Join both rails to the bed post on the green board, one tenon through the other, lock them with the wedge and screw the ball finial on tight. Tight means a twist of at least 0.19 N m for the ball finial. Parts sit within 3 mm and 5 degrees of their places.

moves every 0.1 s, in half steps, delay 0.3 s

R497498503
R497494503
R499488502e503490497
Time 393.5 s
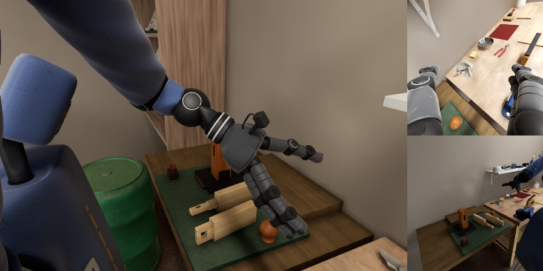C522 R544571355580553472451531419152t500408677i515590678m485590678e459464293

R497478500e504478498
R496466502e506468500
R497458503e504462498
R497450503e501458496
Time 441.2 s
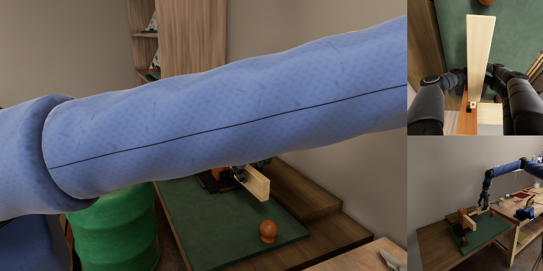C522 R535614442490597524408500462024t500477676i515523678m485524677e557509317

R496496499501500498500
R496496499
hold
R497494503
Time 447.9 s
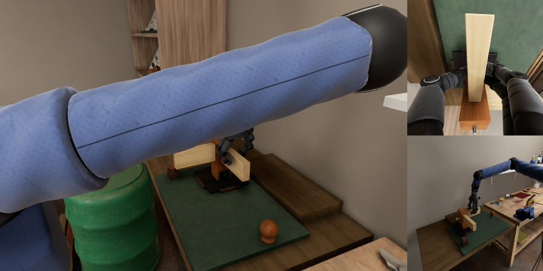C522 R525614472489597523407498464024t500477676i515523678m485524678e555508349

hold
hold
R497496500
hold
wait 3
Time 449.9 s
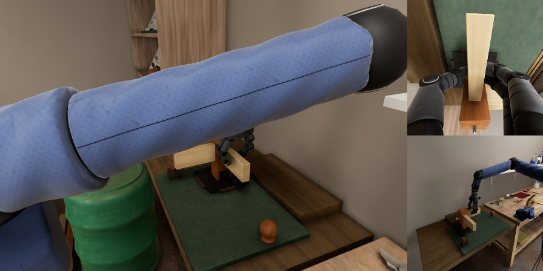C522 R525614472489597523406498465030t500474676i515526678m485527678e555508348

hold
hold
hold
hold
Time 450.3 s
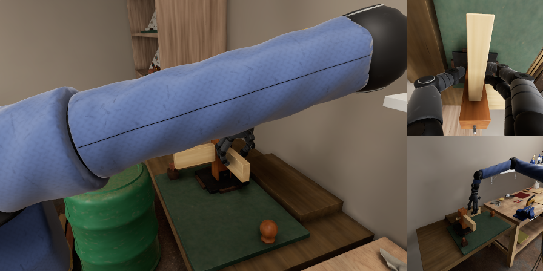C522 R525614472489597523406498465043t500466676i515532678m485533678e555508348

hold
R498484496i500499500m500499500
R501470493
R498452490501500498500
R491438492503502497500
R468428504508508491500
R440430517512514486500e485458508
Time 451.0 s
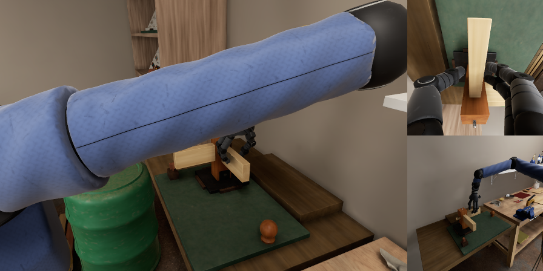C522 R526611471489597523406498465043t500466676i515532678m485532678e555507347

R420440529511518484500
R411450537510520485500
R407466541508518488500
R407478544502516491500e460464590
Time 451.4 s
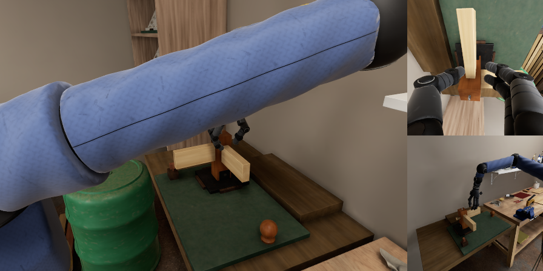C522 R518596473498595530404507472043t500466676i515532678m485532678e553499345

R408496545497516495500e450468607
R407512547490516497500e447482618
R411528548483514501500e440492622
R417540547478512505500e424478619
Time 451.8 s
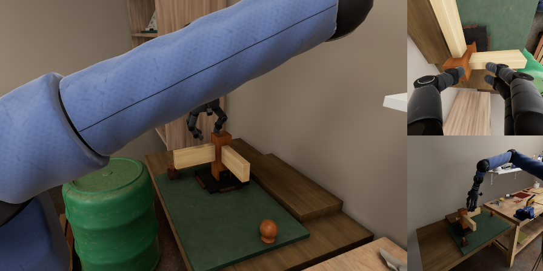C522 R499590482510594533402516486043t500466676i515531678m485532678e545490361

R424552546472510508500e412468615
R430560545471508509500e412486612
R438568544470508511500e425524609
R444572541468506512500e434554607
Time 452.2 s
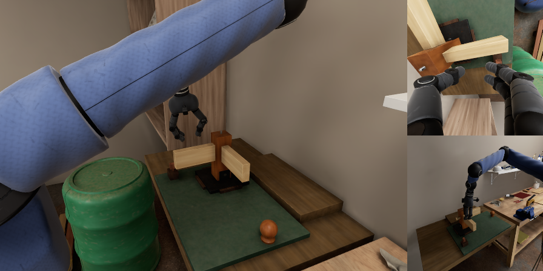C522 R480597493511598519401512494043t500466676i515531678m485532678e531485388

R450574536468506512500e428550602
R457574532472504511500e422538591
R469564524481502507500e443540567
R481552513490502505500e469540542
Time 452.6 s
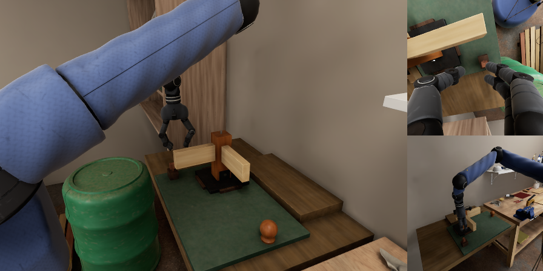C522 R467613501502600495400502497043t500466676i515531678m485532678e514488412

R493536502496502502500e490532521
R498522499
R498508499
R498502499
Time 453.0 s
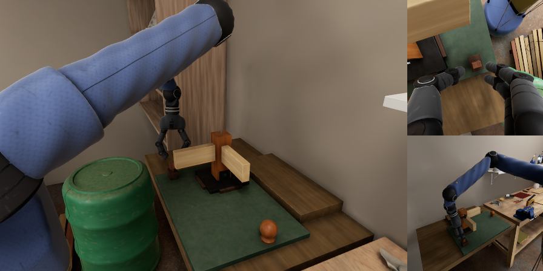C522 R462625506497598482400497499043t500466676i515531678m485532678e502496427

hold
hold
hold
hold
hold
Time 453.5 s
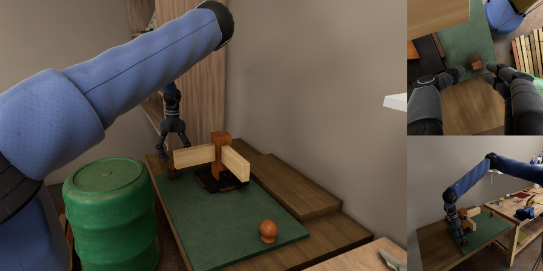C522 R462629506497598481400497500043t500466676i515531678m485532678e502498428

R497498497
hold
R498498499
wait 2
R496500499
R496504499
R494508498
R494508498500502500500
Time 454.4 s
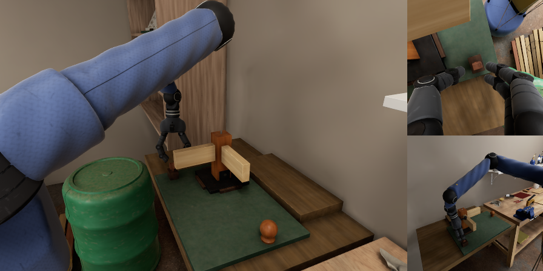C522 R462629505497598481400497500043t500466676i515531678m485532678e502498428

R496508499
R497506500
R497506500t500501500i500499499m500498499
R496508499t500505499i500495499m500495499
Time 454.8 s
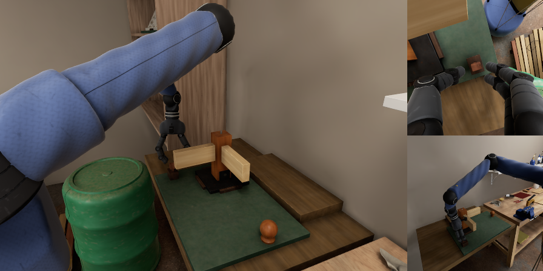C522 R462631505496598481400496500043t500466676i515531678m485532678e502499428

R496508499t500500501i500499500m500499500
R497508500t500507499i500495499m500494499
R499508502t500501501i500498501m500498501
R498508499t500504499i500497499m500497499
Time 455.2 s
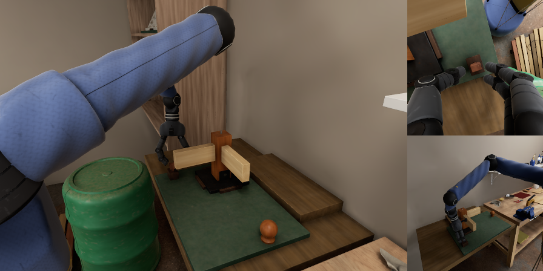C522 R461633505496598481400496500038t500469676i515529677m485529678e502501429

R497504497t500511497i500491498m500491498
Rt500503500i500498500m500497500
R497498500t500507498i500495499m500494499
Rt500495502i500504502m500505502
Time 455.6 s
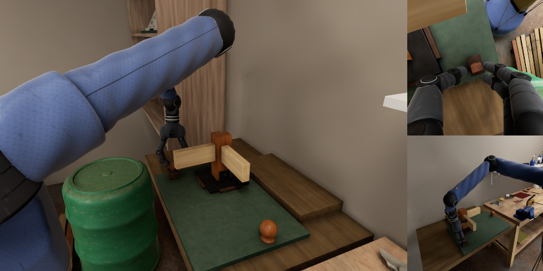C522 R462635505497598481400497500032t500472676i515526677m485526678e502502429

Rm500504501
hold
Rt500502501i500497500m500497500
Rt500504500i500495500m500495500
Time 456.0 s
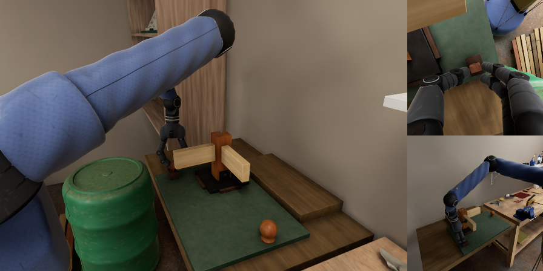C522 R461635505496598481400497500024t500476675i515523677m485523678e502503429

Rt500505500i500495500
Rt500505500i500495500m500495500
Rt500505500i500495500m500495500
Rt500505500i500500499m500495500
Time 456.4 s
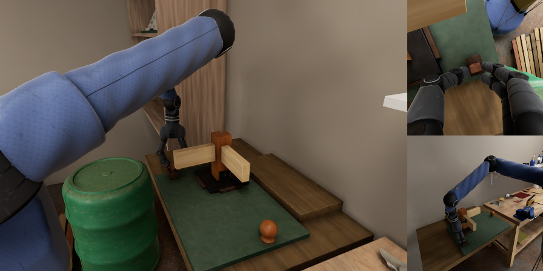C522 R461635505496598481400497500023t500476676i515522678m485522678e502503429

Rt500499500m500495500
Ri500500499m500495500
Ri500499500m500495500
Ri500501500m500495500
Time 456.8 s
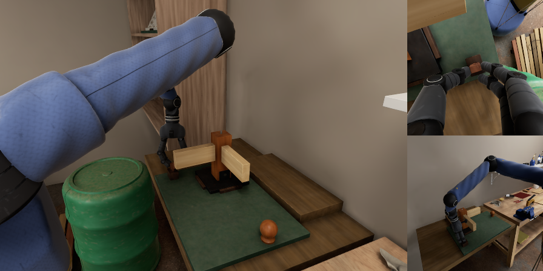C522 R461635505496598481400497500016t500480677i515522678m485516678e502503429

Rm500495500
Rt500501500i500499500m500499500
Rt500509497i500493498m500495497
Rt500503500i500498500m500497500
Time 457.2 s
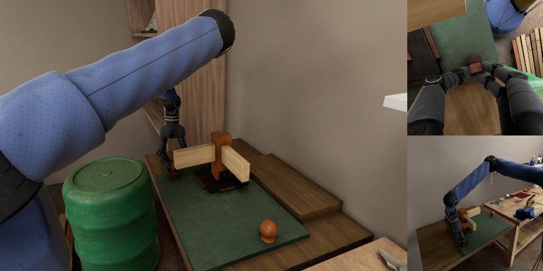C522 R461635505496598481400497500015t500478677i515522678m485511678e502503429

Rt500502500m500499500
Rt500509496i500491497m500494498
Rt500518492i500484494m500488494
Rt500521490i500481493m500486493
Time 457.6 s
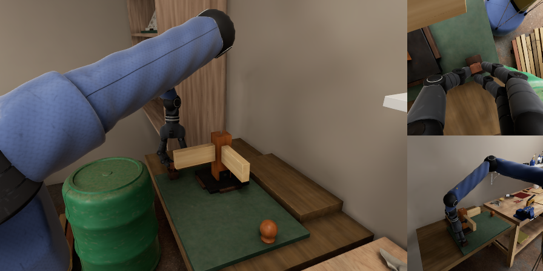C522 R461635505496598481400497500010t500481676i515521678m485507677e502503429

Ri500480493m500489495
R497490500t500518492i500479492
R497480500i500478492
R498466499
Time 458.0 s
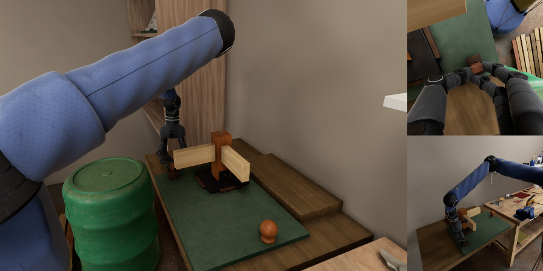C522 R461635505496598481400497500003t500485675i515522678m485497673e502503429

R498452499
R508438499
R521430503e496458486
R546434508497502500500e493458486
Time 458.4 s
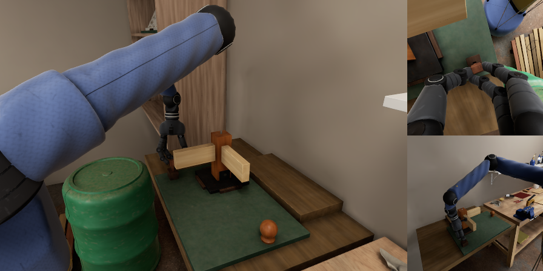C522 R461632505496598481400496500002t500485675i515522678m485496673e502500429

R567442510
R579448512494504500500e485466493
R582448512e470454498
R582446512496502499500e470460501
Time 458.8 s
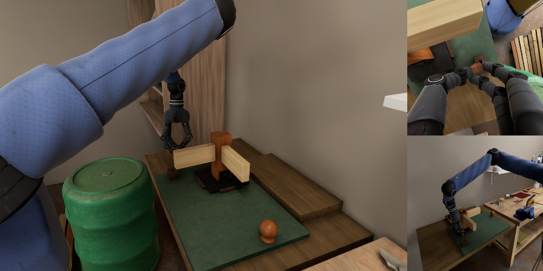C522 R469616506496598481400496501002t500485675i515522678m485496673e502491425

R579446512496502499500e475476505
R572450512
R565456511497502497500
R553464506497502497500t500517493i500477491
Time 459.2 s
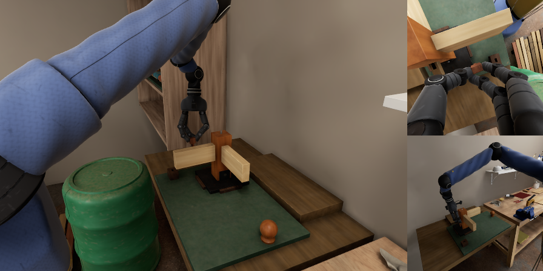C522 R487605508495597478400496503002t500485675i515522678m485496673e499482422

R540474505
R526480504498500499500
R511488502
R503492503
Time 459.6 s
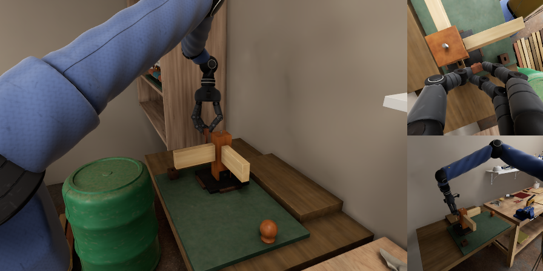C522 R501597510495597476400496505002t500485675i515522678m485496673e495479423

hold
hold
hold
R503500497495498496500
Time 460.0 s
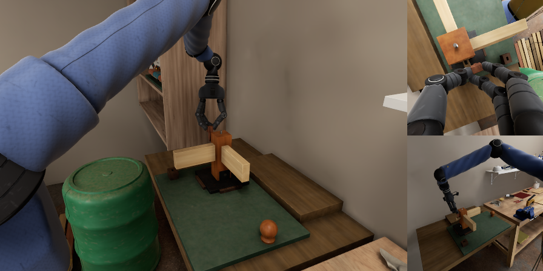C522 R504595511495597476400496505002t500485675i515522678m485496673e493478424

R508500497491496495500
R511500499
R514500499
R520502496
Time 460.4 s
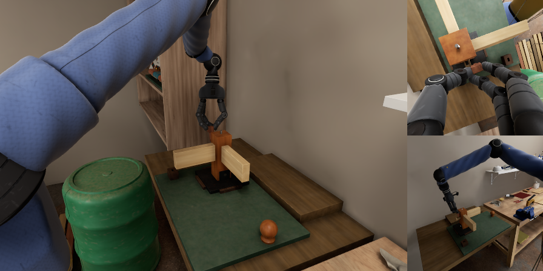C522 R505595510497596473400498504002t500485675i515522678m485496673e492478425

R518504494
R514506496
R507504498i500476490m500494497
R501502498
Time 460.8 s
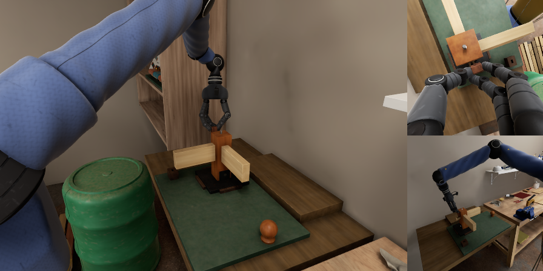C522 R509596510497596472400498503002t500485675i515522678m485496673e489479428

hold
hold
hold
R497500500
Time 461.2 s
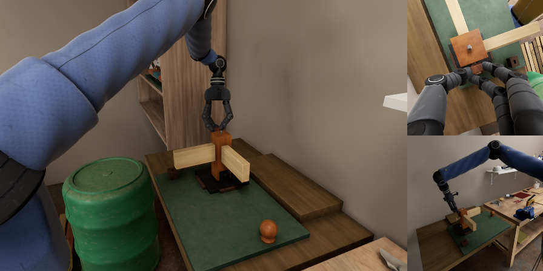C522 R511597510498596472400498503002t500485675i515522678m485496673e490480428

R497504500
R496506499
R497508497
R497508497
R496508499
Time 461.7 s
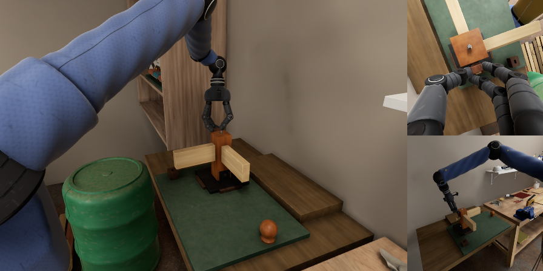C522 R511598510498596472400498503002t500485675i515522678m485496673e490481428

R496506499
R497506497
R498506499
R498508499
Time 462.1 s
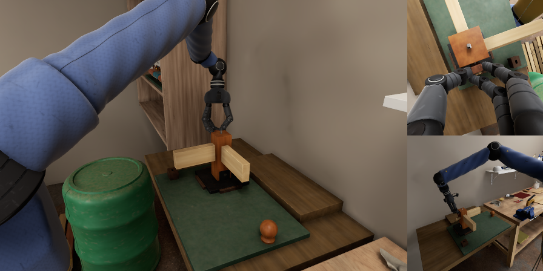C522 R511600510498596472400498503002t500485675i515522678m485496673e491482428

R496508499
R496506499
R498506499
R497508497
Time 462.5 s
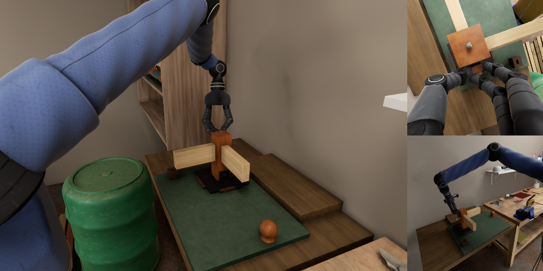C522 R511602510498596472400498503002t500485675i515522678m485496673e492483428

R497508497
R497508497
R497508497
R497508497
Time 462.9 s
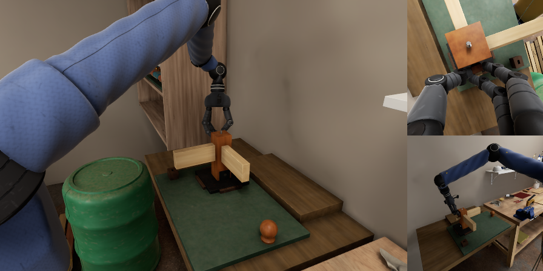C522 R511604509498596472400498503002t500485675i515522678m485496673e493484428

R497506500
R497506500
R497508497
R497510497
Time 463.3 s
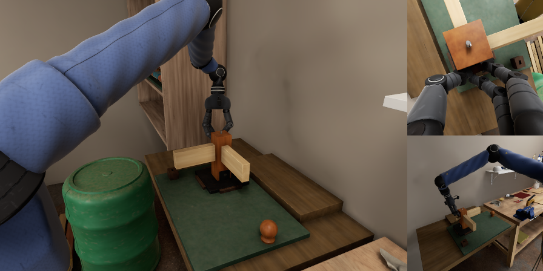C522 R511606509498596472400498503002t500485675i515522678m485496673e494485428

R498508499502500501500t500516493i500475489
R496508499
R497508497
R496508499
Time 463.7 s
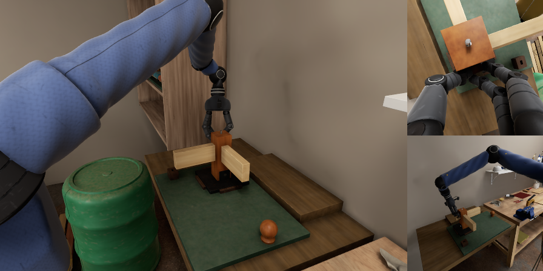C522 R511608509498596472400498503002t500485675i515522678m485496673e494487428

R496508499
hold
hold
R497498500
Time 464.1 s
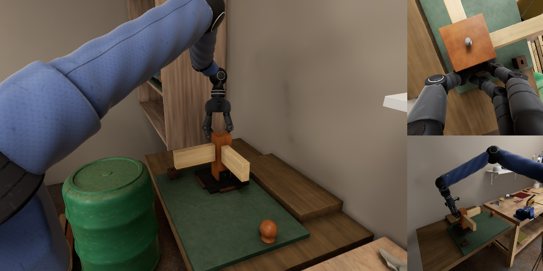C522 R511610509497596472400498503002t500484675i515522678m485496673e495488428

hold
hold
hold
hold
